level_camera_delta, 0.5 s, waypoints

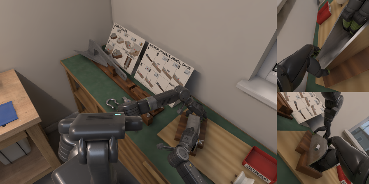R 284 858 544, 43 83 36, 32 -51 80, 44, tips 15 22 124, 22 83 125, 7 79 125, -10 43 56, -22 41 51. L 346 877 702, 7 98 18, -93 0 37, 68, tips 15 -10 125, 20 -94 127, 4 -92 125, -13 -92 122, -28 -93 107. Base. Camera 941, 1 69 73, 100 -1 0

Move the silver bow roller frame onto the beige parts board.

R500497500499500500485t503529490i501490499m498484496r500500500l501499501 L500496500500500500485t503470494i500508501m499509500r500504500l500500500 B500500500
